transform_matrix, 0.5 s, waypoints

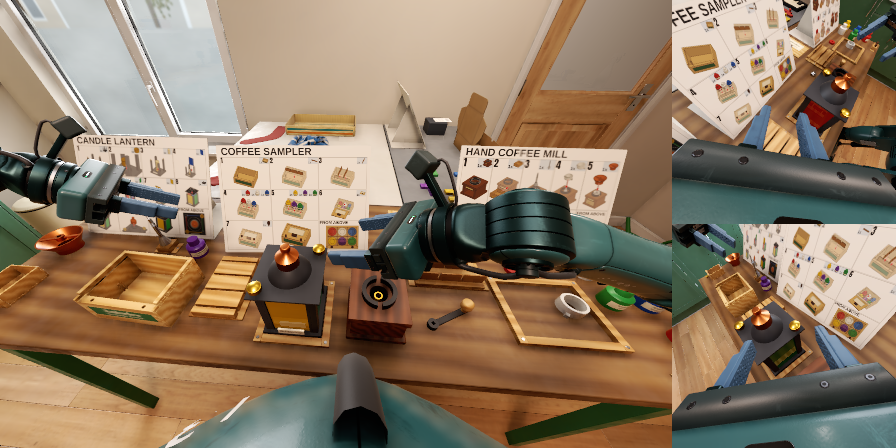R 367 -4 250, 43 73 -53, 86 -50 0, 80. L 425 332 258, 39 -74 -55, -88 -47 0, 36. Base. Camera 114 6 499, 76 5 -65, 7 -100 0
right matrix: 0.269 0.864 0.425 0.367 0.457 -0.503 0.733 -0.004 0.848 -0.003 -0.531 0.250; gripper: 0.080
left matrix: 0.254 -0.884 0.392 0.425 -0.487 -0.467 -0.738 0.332 0.835 -0.003 -0.550 0.258; gripper: 0.036
base: 0.000 0.000 0.000

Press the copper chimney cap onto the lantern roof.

right matrix: 0.270 0.863 0.427 0.369 0.458 -0.505 0.732 -0.005 0.847 -0.002 -0.531 0.243
left matrix: 0.254 -0.884 0.392 0.425 -0.488 -0.467 -0.738 0.332 0.835 -0.004 -0.550 0.258
